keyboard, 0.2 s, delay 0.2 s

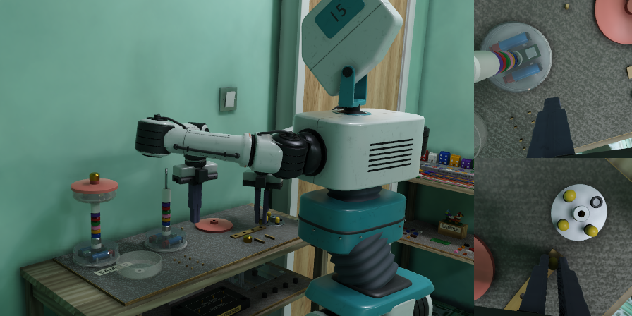R 101 581 1699, 0 100 0, 97 0 -25, 13. L -110 515 1501, 0 100 0, 81 0 59, 0. Base. Camera 621, 1 21 98, 100 -3 0

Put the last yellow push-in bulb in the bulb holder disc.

R> d23 r12 w26 e16 x13
